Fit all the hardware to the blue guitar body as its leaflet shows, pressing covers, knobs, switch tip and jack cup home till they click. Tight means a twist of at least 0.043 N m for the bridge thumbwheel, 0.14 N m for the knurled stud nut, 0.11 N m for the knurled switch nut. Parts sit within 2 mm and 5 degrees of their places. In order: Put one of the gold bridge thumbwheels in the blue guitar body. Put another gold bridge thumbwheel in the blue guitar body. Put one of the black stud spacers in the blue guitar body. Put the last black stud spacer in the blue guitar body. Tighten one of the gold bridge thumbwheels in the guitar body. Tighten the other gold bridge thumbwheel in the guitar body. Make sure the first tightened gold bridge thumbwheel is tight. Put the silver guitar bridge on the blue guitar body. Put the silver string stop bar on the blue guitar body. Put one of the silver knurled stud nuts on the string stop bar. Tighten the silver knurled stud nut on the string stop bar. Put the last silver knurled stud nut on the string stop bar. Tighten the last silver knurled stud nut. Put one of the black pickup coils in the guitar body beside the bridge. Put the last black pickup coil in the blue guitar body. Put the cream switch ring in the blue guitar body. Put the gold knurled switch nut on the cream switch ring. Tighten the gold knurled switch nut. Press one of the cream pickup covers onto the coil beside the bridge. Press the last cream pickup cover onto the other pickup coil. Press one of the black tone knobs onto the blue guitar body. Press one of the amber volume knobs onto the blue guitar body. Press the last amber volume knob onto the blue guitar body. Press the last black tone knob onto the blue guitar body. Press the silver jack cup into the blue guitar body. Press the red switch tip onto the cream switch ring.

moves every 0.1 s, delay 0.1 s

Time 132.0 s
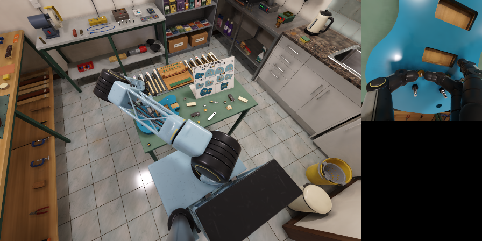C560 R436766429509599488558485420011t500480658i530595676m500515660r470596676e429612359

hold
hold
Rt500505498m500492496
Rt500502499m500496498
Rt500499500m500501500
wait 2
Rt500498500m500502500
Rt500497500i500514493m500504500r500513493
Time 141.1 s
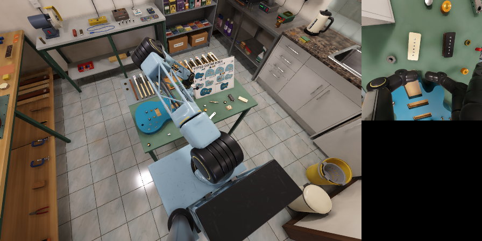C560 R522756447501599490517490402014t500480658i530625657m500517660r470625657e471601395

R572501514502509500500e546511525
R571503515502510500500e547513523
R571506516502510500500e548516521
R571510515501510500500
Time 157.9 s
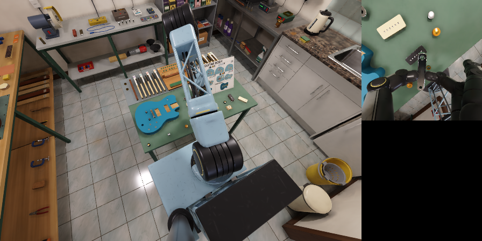C560 R529750419505600498593494464011t500481658i530606671m500516660r470612667e494571395

R428494498500482500500
R427496499500482500500
R427497497500483500500
R428498497500483501500
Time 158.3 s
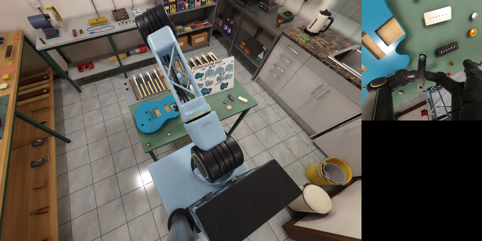C560 R499748418506600499599494489011t500481658i530606671m500516660r470612667e471570383

R428499498500483501500
R428500498500483501500e452509465
R427500498500483501500
R428500498500483501500
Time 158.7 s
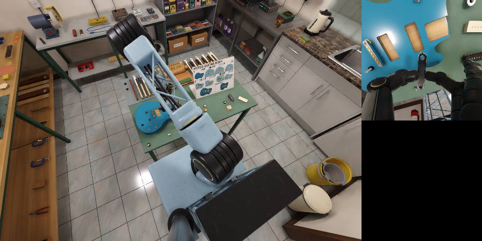C560 R470747417505600500599495513011t500481658i530606671m500516660r470612667e451573369

R429502498500483501500
R430506498501483501500
R438511498501485500500
R450515499500488500500
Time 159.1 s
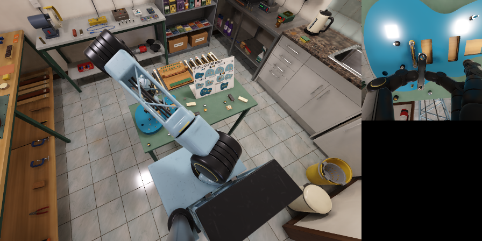C560 R441749416504600502593496536011t500481658i530606671m500516660r470612667e437580357

R470517499500492501500
R486515500
R497510500
hold
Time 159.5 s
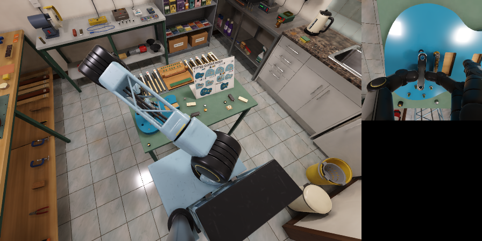C560 R429755416504600502589496545011t500481658i530606671m500516660r470612668e433587356

hold
hold
hold
hold
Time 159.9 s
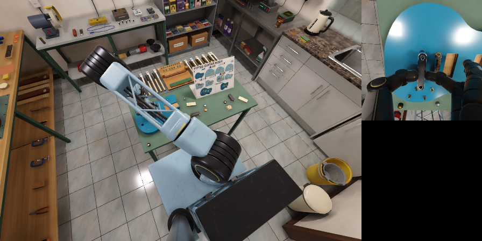C560 R429756416503600502589496545011t500481658i530606671m500516660r470612668e433586356

R501500501
R501500501499500500500
R501502501
R500503500499500500500
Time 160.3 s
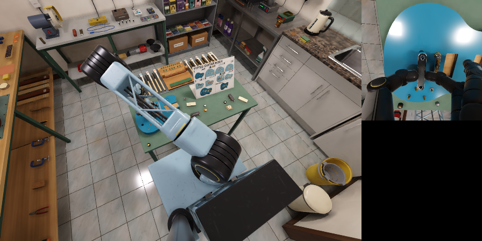C560 R430756416503600501589496545011t500481658i530606671m500516660r470612668e434587357

R500503499
R500502500
hold
R500501500
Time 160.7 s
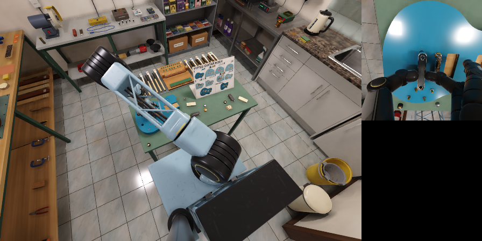C560 R430757416503600501589497545011t500481658i530606671m500516660r470612668e434588357

R500501500
R500502500
R500503500
R501504500
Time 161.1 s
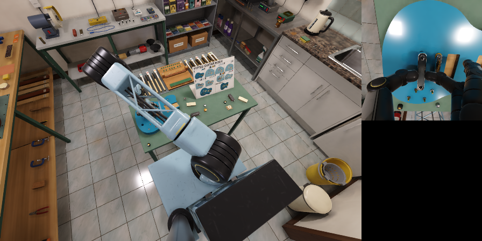C560 R430758416503600501589497545011t500481658i530606671m500516660r470612668e434589358

R501505500
R500506500
R500506500
R500506500
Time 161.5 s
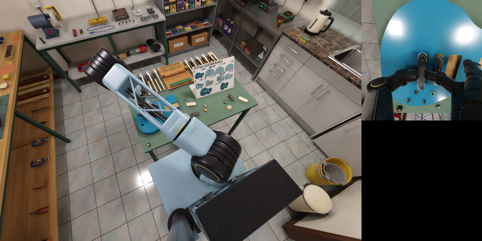C560 R429760416503600501589497545011t500481658i530606671m500516660r470612668e434591358

R501504500
R501503500
hold
hold
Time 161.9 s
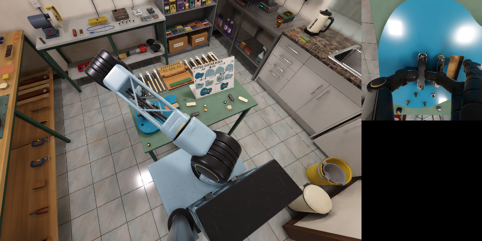C560 R430762416503600501589497545011t500481658i530606671m500516660r470612668e434592359

hold
R500500500t500502499m500498499r500501499
Rt500501500m500499500r500501500
Rt500499500m500501500
Rr500501499
Rt500498500m500502500
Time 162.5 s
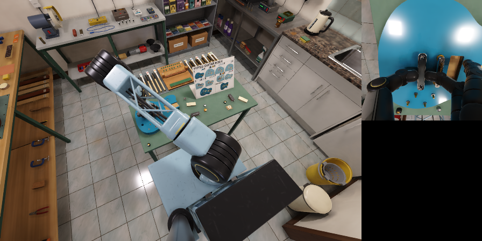C560 R430762416503600501589497545013t500480658i530606671m500517660r470612667e434592359

Rt500498500i500507495m500502500r500505497
Ri500513491m500502500r500509493
Ri500515489r500510492
Ri500512491r500508493
Ri500507494
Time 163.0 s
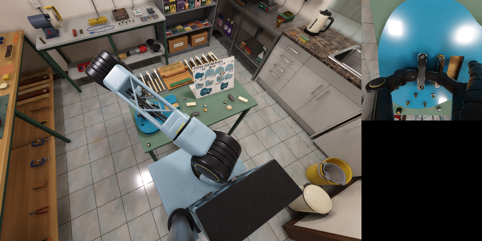C560 R430762416503600501589497545016t500479658i530619662m500519660r470620661e434592359

Ri500504497r500503497
Ri500502498
hold
R501498500
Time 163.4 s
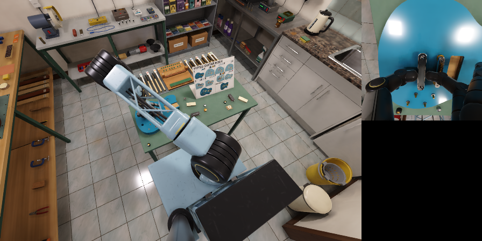C560 R430762416503600501589497545016t500479658i530624658m500519660r470624657e434592359

R501492500500499500500i500504496
R503488497500494500500i500505496
R508487492500484500500
R515489487500473500500
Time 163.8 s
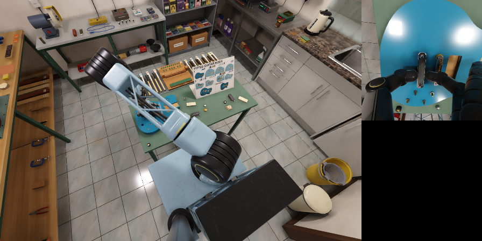C560 R431759415503600501586497550016t500479658i530623659m500519660r470624657e435587359

R520492483500463500500i500501499
R524496480500456500500
R525499478499453500500
R525500478499453500500
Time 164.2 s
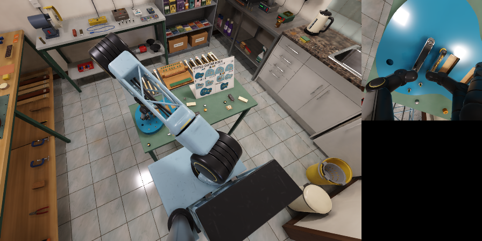C560 R439756408502600503548496588016t500479658i530625657m500519660r470624657e447577368

R525500479499453500500
R526500478500453500500
R525500478500453500500
R525500478499454500500t500497500m500503500
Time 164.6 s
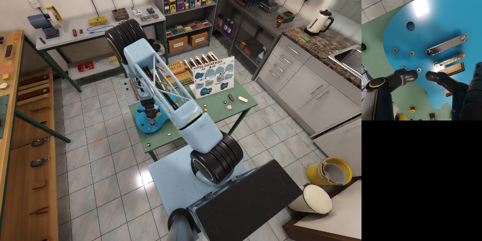C560 R449756399500600504482496598016t500479658i530625657m500519660r470624657e459573377

R525501478499454500500
R526503479499454500500
R526504479499453500500t500499500
R525506479499453500500
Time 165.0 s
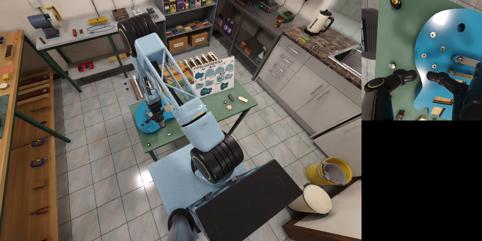C560 R459757390498600503425496566022t500476658i530625657m500521660r470624657e467572382

R525508478500454500500
R525510478500454500500
R525513479500454500500
R522517481500458499500
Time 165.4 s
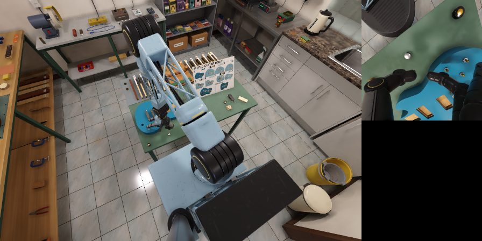C560 R469760382496600500400496504022t500476658i530625657m500522660r470624657e466576383

R519522484500466499500e482527499
R512524489500476499500e484528500
R507521495500488500500e489524501
R502515499e492517500
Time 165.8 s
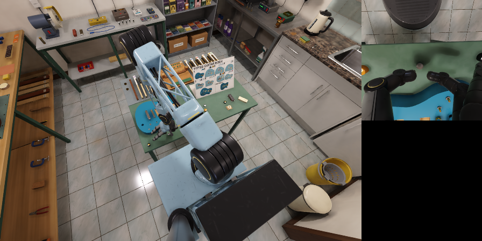C560 R476769376497600499408497460022t500476658i530625657m500522660r470624657e459587383

R500507500e496507500
Re497502499
hold
hold
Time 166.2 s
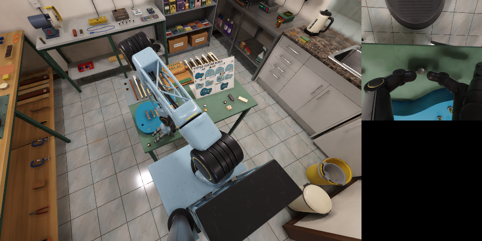C560 R476772376497600499409496460022t500476658i530625657m500522660r470624657e458589383

R500500500
R500502500
R500504501
R500504501
R500504500
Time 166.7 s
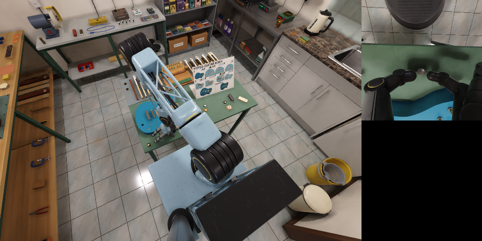C560 R476773376497600499408496460022t500476658i530625657m500522660r470624657e458590383

R500503500
R500503500
R500503500
hold
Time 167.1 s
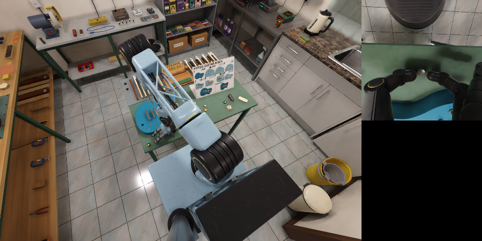C560 R476774376497600499408496460022t500476658i530625657m500522660r470624657e457592383

hold
R500500500t500502500m500499500
Rt500505500m500496500
Rt500505500m500495500
Rt500504500m500495500
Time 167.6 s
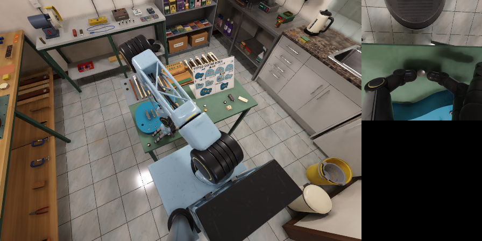C560 R476775376497600499408496460018t500479658i530625657m500520660r470624657e457592383

Rt500499500m500495500
Rm500499500
Rt500500499i500497502m500498499r500497503
Rt500502499i500496504m500498499r500495504
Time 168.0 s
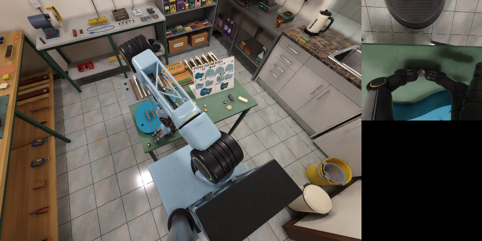C560 R476775376497600499408496460014t500479658i530625657m500516660r470624657e457592383

Ri500494505r500494505
Ri500494505r500494505
Ri500496503
Ri500497502
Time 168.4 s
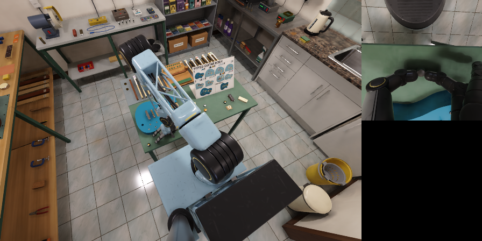C560 R476775376497600499408496460013t500479658i530618663m500516660r470618662e457592383

R500496500r500498501
R500489500
R497478502500498500500
R494468505500494500500
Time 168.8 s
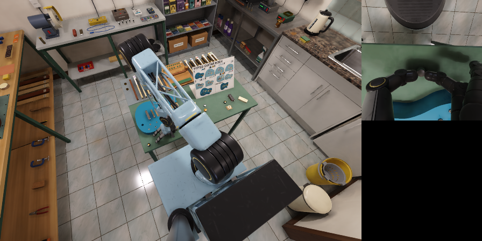C560 R476772376497600499408496460013t500480658i530616664m500516660r470615664e458587383

R482464516500481500500
R470466528499468500500
R464474535499462500500
R466482536500463500500
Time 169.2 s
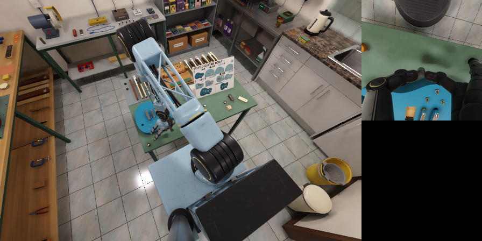C560 R467758384497600497426496433013t500480658i530616664m500516660r470615664e468572383

R468488533500465500500
R466490533500464500500
R466492534500464500500
R466493535500464501500
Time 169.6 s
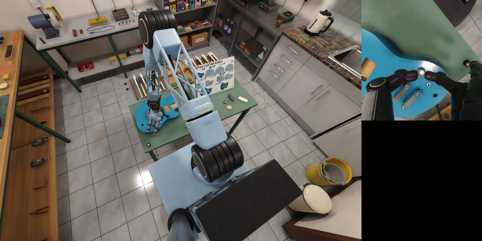C560 R454753397499600496469496405013t500480658i530616664m500516660r470615664e489574395

R465495533500464501500
R464497533500463501500e528531520
R464499533500463501500e519535517
R466501533500463501500e518542517
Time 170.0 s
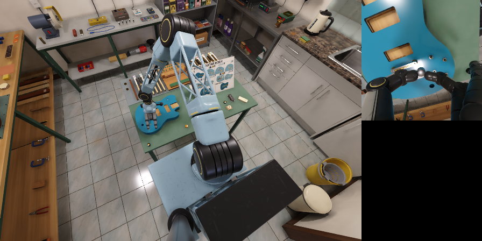C560 R439751411501600496521496402013t500480658i530616664m500516660r470615664e501586404

R468504530500466501500e512543514
R471508527501469501500e502539509
R479511520501478501500e494528504
R488512510501488500500e493517501
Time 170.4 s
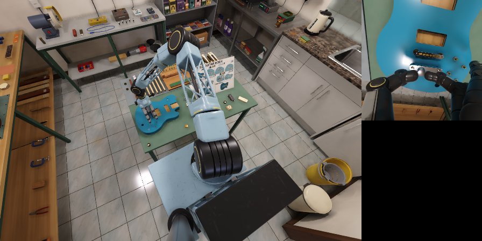C560 R426753423502600496563495423013t500480658i530616664m500516660r470615664e504602408

R496509503e495508500
hold
R500501500501500501500
hold
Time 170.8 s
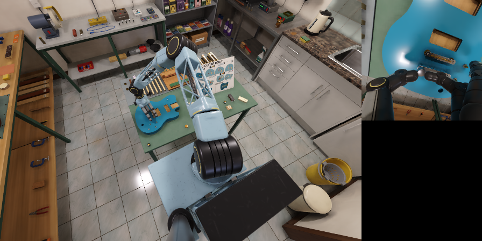C560 R425756424503600496568496426013t500480658i530616664m500516660r470615664e503605408

hold
R499500499
R498500498499500499500
R498501498
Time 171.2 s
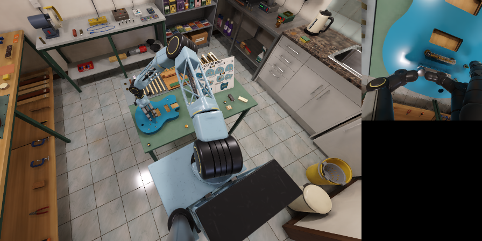C560 R425756424502600497568496427013t500480658i530616664m500516660r470615664e502605408

R499502499
R500503500
R501502500
R500502500
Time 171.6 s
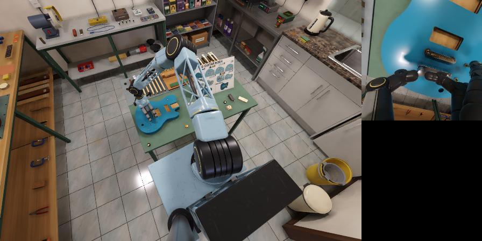C560 R424757424503600496568495427013t500480658i530616664m500517660r470615664e501606408

hold
R500500500
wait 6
Rt500502499i500497502m500495498r500498502
Rt500503499i500494504r500495504
R501499500i500492505r500493505
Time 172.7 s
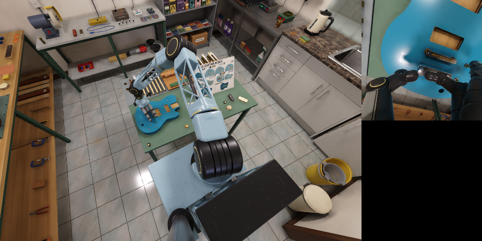C560 R424757424503600496568495427013t500480658i530615665m500517660r470615665e501606408

R501498500i500493505m500495497r500492505
Ri500494504r500494504
Ri500495503r500495503
hold
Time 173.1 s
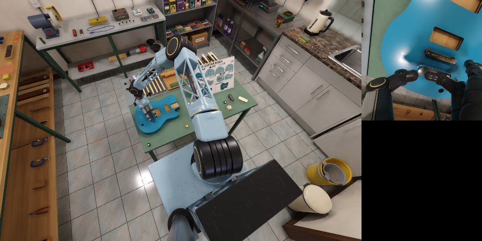C560 R424757424503600496568495427013t500480658i530606670m500516660r470607670e502605408

hold
Ri500498501r500498501
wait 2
R501501501500519500500e479484492
R502502501501538500500i500501499m500496498r500501499
R501502501501548500500i500503499m500497499r500502499
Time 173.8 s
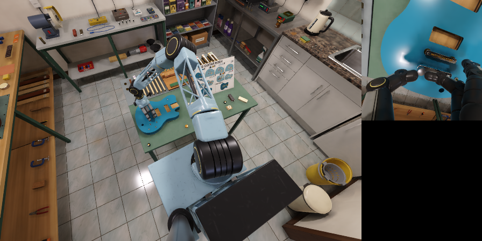C560 R424758424502600496555495417013t500480658i530603672m500516660r470603672e495601405

R501502500501549500500t500502499i500504498r500504498
R502501501500549500500i500504498
R500501500500550499500r500503498
R500501500500551499500i500502498
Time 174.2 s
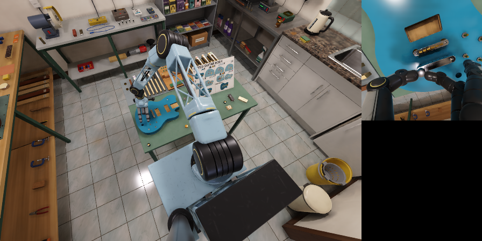C560 R425758424499600496489496401012t500480658i530607670m500516660r470607670e489596402

R500501500500552500500
R500501500500553500500
R500500500500553500500i500502499r500502499
R500500500500554499500
